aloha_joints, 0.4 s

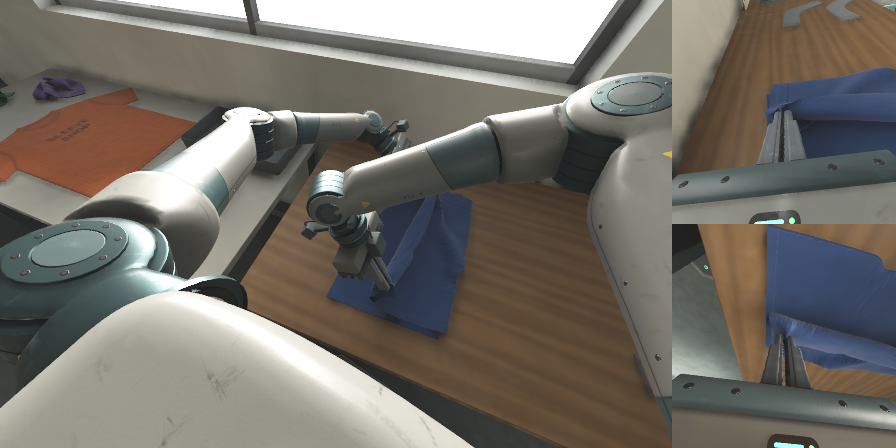R joints 97 -16 -111 107 -80 93 20, 362 68 907, 8 -47 -88, 98 17 0, 5. L joints 70 34 -86 66 -46 47 -77, 753 96 874, 15 -82 -55, -98 -18 0, 3. Torso joints 719. Base. Head 32 54. Camera 118 42 1434, 50 31 -81, 53 -85 0
[1.215, 0.601, -1.503, 1.154, -0.796, 0.818, -1.343, 0.03, 1.693, -0.283, -1.934, 1.870, -1.394, 1.626, 0.354, 0.04, 0.719, 0.000, 0.000, 0.000, 0.558, 0.941]

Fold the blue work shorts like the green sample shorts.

[1.121, 0.608, -1.412, 1.078, -0.723, 0.874, -1.495, 0.04, 1.629, -0.392, -1.979, 1.729, -1.412, 1.630, 0.337, 0.00, 0.719, 0.000, 0.000, 0.000, 0.558, 0.941]
